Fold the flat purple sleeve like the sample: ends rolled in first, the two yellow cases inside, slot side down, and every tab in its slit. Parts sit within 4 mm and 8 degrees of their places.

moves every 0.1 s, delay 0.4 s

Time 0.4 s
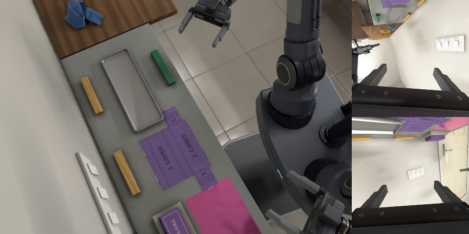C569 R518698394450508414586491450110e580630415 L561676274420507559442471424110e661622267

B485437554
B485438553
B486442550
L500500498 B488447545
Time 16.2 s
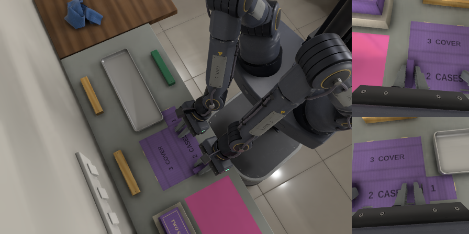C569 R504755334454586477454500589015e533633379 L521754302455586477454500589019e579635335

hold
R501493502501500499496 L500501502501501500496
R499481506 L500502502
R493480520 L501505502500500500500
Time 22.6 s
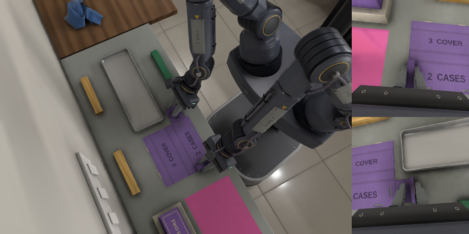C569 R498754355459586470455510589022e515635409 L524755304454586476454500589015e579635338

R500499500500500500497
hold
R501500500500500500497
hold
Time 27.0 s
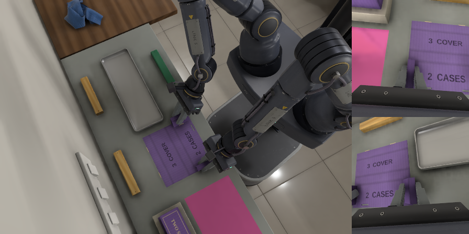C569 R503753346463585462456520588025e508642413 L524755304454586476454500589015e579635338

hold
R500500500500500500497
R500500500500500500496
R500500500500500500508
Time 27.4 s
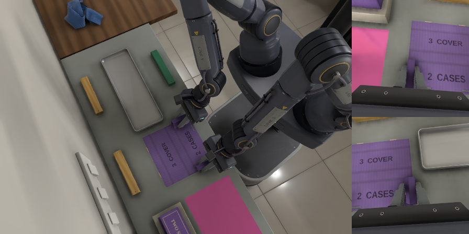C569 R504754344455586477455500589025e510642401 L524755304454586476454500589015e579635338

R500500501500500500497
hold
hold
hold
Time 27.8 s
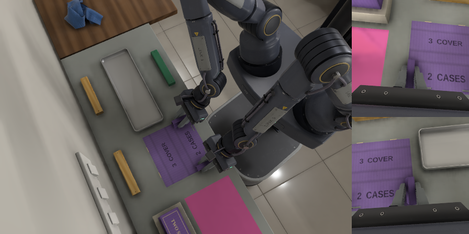C569 R504754344455586477455500589021e510642401 L524755304454586476454500589015e579635338

hold
R500500500500500500497
hold
R500500500500500500497
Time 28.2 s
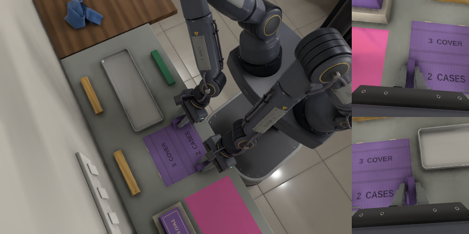C569 R504754344455586477455500589023e510642401 L524755304454586476454500589015e579635338

hold
R501501499
R501502499
R501503499
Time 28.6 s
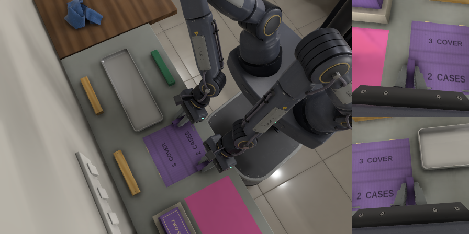C569 R504754344455586477455500589016e510641401 L524755304454586476454500589015e579635338

hold
hold
R501503499500500500496
hold
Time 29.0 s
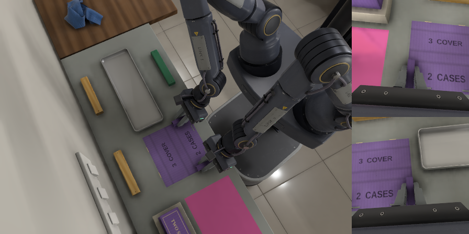C569 R504754344455586477455500589016e510642401 L524755304454586476454500589015e579635338

R501506499
R501509499
R501511499
R501510499
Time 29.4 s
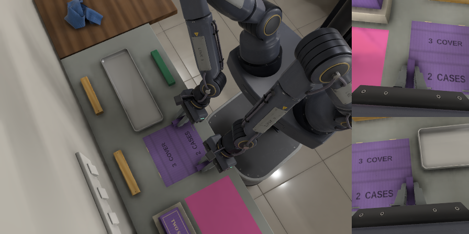C569 R503754344455586477455500589016e510642401 L524755304454586476454500589015e579635338

hold
L502509500
R500506500 L502505500
R500502500502500498500 L502501500501500497500
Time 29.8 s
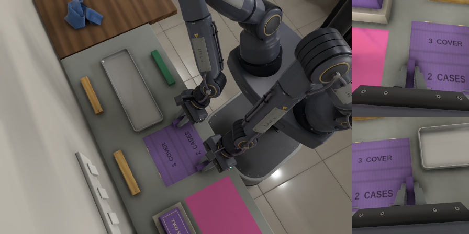C569 R504755344454586477455500589016e509643400 L524755304454586476454500589015e579635338

R500500500504501493500 L502499500503500492500
R499498500507501487500 L502498499506500486500
R499497500510501483500e496500512 L501496499508500481500
R499496500511501479500 L500495498510500478500
R498495500512501476500 L500494498512500476500
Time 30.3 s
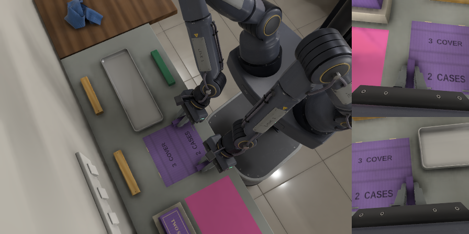C569 R504755344455586477455500589016e510642401 L524755304455586477454499589015e579634337

R499494499513500475500 L499493498513499475500
R499495499513500475500 L499494498512500475500
R499496500512500475500e477533494 L498495499512500476500
R499497500510500479500e480531492 L498496499510500480500
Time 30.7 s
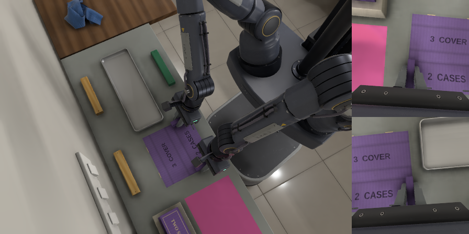C569 R503754344477597489455500589016e509642406 L523754304477597487454501589015e583634320

R500498500508500484500 L499497499507500485500
R502500500502500496500 L502499500501500497500
R504503501495500509500 L504502501495499511500
R505504503491500521500 L505503503489500521500
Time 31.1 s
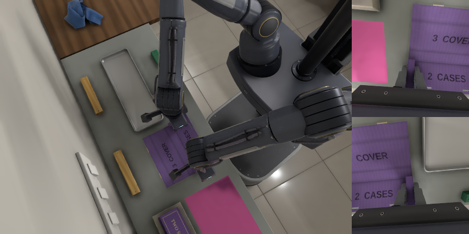C569 R501751343512599506455500589016e501652406 L522751303513599506454501589015e576644309

R505506503489500526500 L505505502487500525500
R503507502487500528500e524470498 L504506501486500527500
R502507501487500528500e526472487 L504506501486500528500
R502506502488500525500e525478479 L504506502487500525500
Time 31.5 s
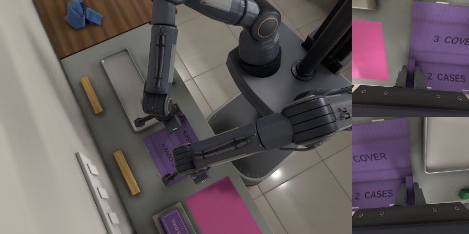C569 R501751343521597510455500589016e499654406 L522751303522597510454501589015e574646308

R503505502490500521500e515490478 L503505502489501521500
R502504501493501516500e504500483 L501504501492501516500
R501502500495500511511e499504487 L501502500494500511511
R500501499497500506500 L501500500497500506500
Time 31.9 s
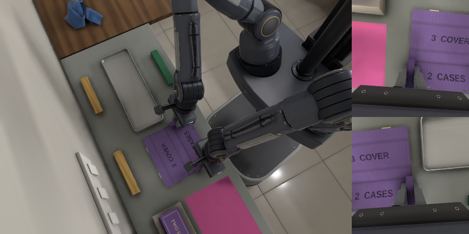C569 R503753344479597490455500589016e510641405 L524754304480597489453500589015e583634318

R500500499
hold
hold
hold
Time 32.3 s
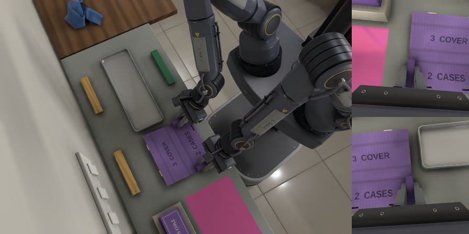C569 R504755344457587478455500589016e514639398 L525755304457588478454500589015e580634336

hold
hold
R501493500 L501489500
R501485500 L501478500
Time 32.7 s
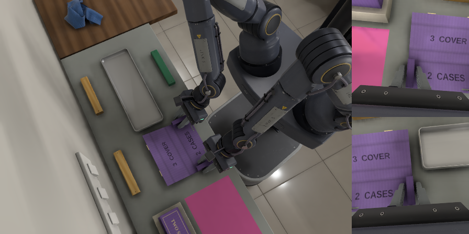C569 R503755344455587478455500589027e513639398 L524755304456587477454500589026e580634337

R502478500 L505470503
R501474500500499500518 L509470508499501501500
R499470498501492501500 L516478515497504506500
R496470494502485502500 L522490520495507512526
R489476488502482502500 L522496521495509515500
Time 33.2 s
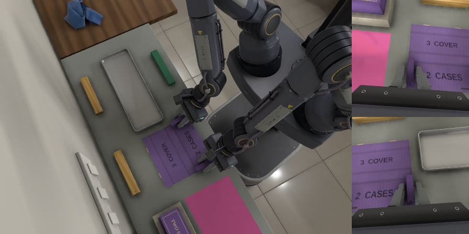C569 R503751344455586478455500589027e515637399 L525749304456587477454500589026e583631336

R482485482502481502500 L518498518494509515500
R477493477502480503500 L513498513494509515500
R477498477502480503500 L509497510494509514500
R477499477502480503500 L506498506497506509500
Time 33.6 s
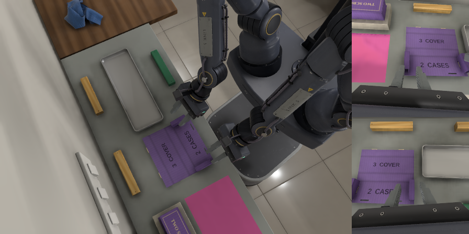C569 R502739342457586473443497582045e522630408 L532742311445580477460500592026e593625345

R477499477502480502500
R477499476502480502500
R477499477502480503500
R478499477502480503500
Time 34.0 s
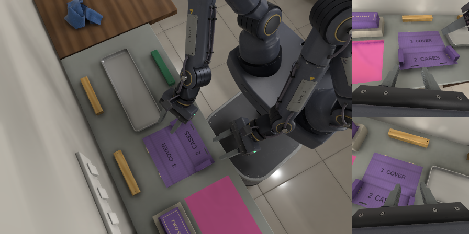C569 R492737333463586464422493563045e520631410 L536741316427565479473501596052e589631359

R478499478502480503500
R478499478502480503500
R477499478502480503500
R477499477502480503500e475538497
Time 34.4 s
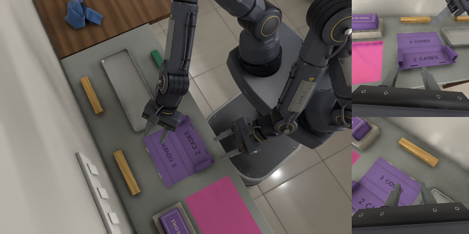C569 R482737323472586457408489538045e512638410 L537741316426564479473500596052e588632360

R478499477502480503500e477539493
R478499477502481503500
R479499478502481503500
R482501481502480503500
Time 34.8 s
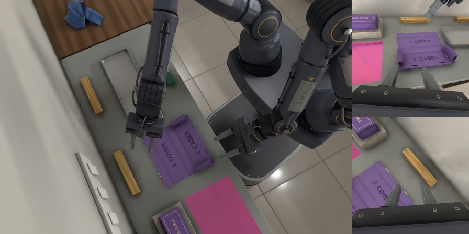C569 R472736313482586453402485510045e501651410 L537741316426564479473500596052e588632360

R485502484501480503500
R490504489501481503500
R495505494502483503500 L501499500
R499503497501489502500
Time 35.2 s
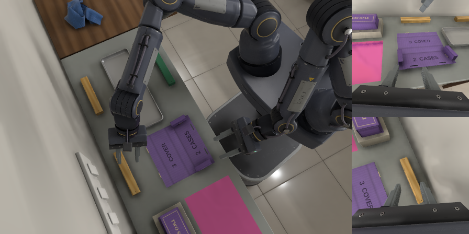C569 R462737304493588452404482481045e493666405 L537741316426564479473500596052e588632360

R501500499500496501500
hold
hold
hold
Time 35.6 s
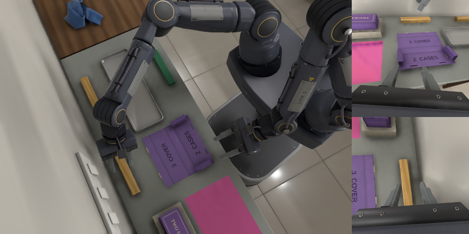C569 R458739300502589454413479456045e491677398 L536741316426564479473500596052e588632360

hold
L502500499
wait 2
L501499500
hold
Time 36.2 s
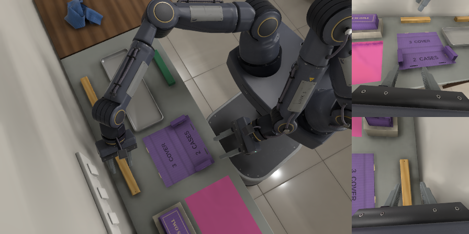C569 R458739300502589454413479455045e491677397 L536741316426564479473500596052e588632360

R501501500
R502510500
R503521499500499500500
R503526499
R502525500
R502521501
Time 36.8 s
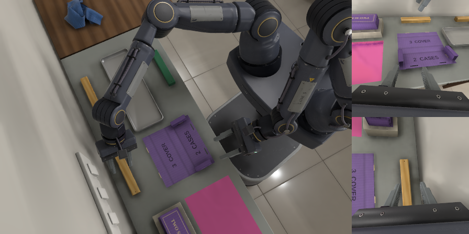C569 R458739300502589454413479455045e491677397 L537741316426564479473500596052e588632360

R501515500
R501509500
R501504500
R501501500
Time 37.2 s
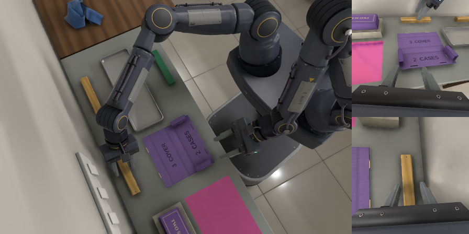C569 R459750300503589454414479454045e490682397 L537741316426564479473500596052e588632359

hold
R501499500501500500493
hold
R501499500500500500500
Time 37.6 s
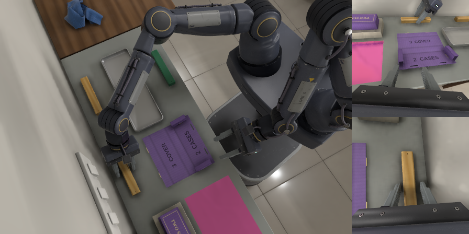C569 R459754300503589454414479454045e489685396 L537741316426564479473500596052e588632360

hold
R502499500500500500493
Re499505500
R501499500500500500493
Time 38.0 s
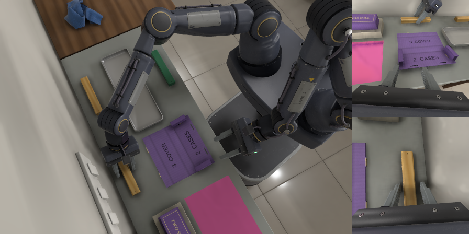C569 R459754300503589454414479454038e489685396 L537741316426564479473500596052e588632360

R501499500
hold
hold
R501500500500500500493
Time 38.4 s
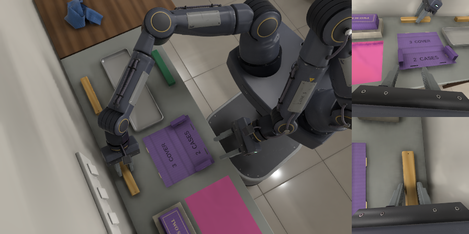C569 R459754299503589454414479454029e489685396 L537741316426564479473500596052e588632360

R501498500500500500504
R501491500
R501481500
R502480500
R502488500
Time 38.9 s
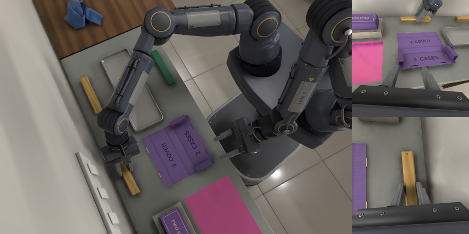C569 R459754299503589454413480454028e489686396 L537741316426564479473500596052e588632360

hold
hold
hold
hold
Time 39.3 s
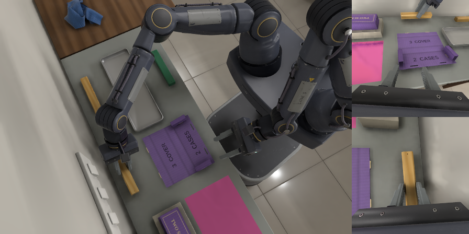C569 R459748300503589454413479454028e490682397 L537741316426564479473500596052e588632360

R504485502
R509472504
R521470510501500499500
R534480516503500498500
R543489520504500497500
R546496521504500497500e505480521
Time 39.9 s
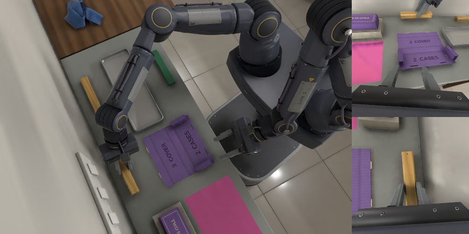C569 R459746300503589454413480454028e490681397 L537741316426564479473500596052e588632360

R546499521503500497500
R547500522503500497500
R546499521504500497500
R546500521504501497500
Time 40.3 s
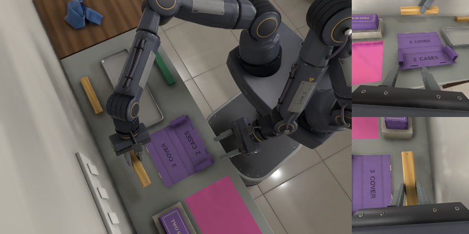C569 R469737305505590456413482454028e492669404 L537741316426564479473500596052e588632360

R543501520504500497500e508485510
R538503518503500497500e506490508
R531507514503500496500e503495503
R523512510504500497500e500500498
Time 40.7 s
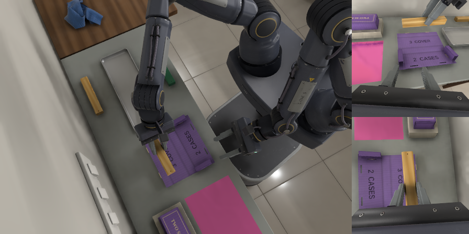C569 R491737315508592461412488454028e495661412 L537741316426564479473500596052e588632359

R515515506504500497500 Le498503504
R509516504503500497500
R504514500502500498500
R503512498
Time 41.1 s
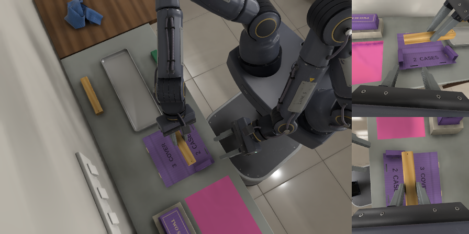C569 R505738322512593465412494454028e498655415 L537741316426564479473500596052e588632359

R502511497498500500500
R502510498496500499500
R501511499495500498500
R501512500495501497500
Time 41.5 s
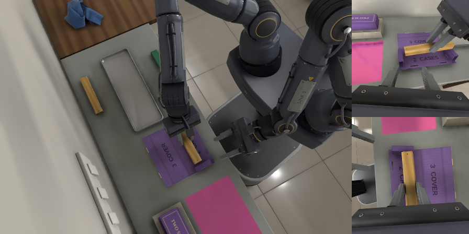C569 R510745324516594470411500454028e497658413 L537741316426564479473500596052e588632361

R501509501
R501505501498500499513
R501502501
hold
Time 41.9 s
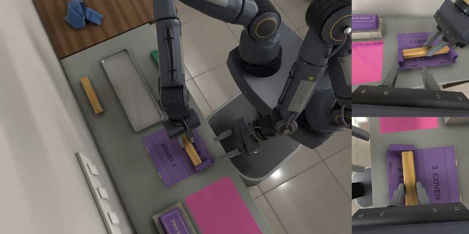C569 R511750323518592466411500454028e495661413 L537741316426564479473500596052e588632361

hold
hold
hold
R501497500
